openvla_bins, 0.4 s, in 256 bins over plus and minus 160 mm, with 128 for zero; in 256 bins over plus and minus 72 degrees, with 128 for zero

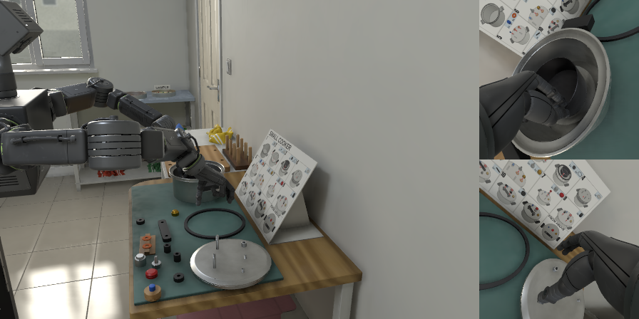R -73 116 1096, 0 94 33, 97 -9 24, 75, tips 13 -4 104, 20 83 105, 6 83 105, -8 34 55, -18 33 50. L -211 62 1474, -15 93 34, -99 -17 3, 0, tips 14 -32 104, 20 -42 105, 5 -41 104, -9 -36 47, -19 -35 43. Base. Camera 624, 0 -94 -33

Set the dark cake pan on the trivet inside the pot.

128 128 128 128 128 128 237 128 128 128 128 128 128 128 128 128 128 128 128 128 128 128 127 131 128 129 124 139 0 128 128 128 128 128 128 128 128 128 128 128 128 128 128 128 128 128 128
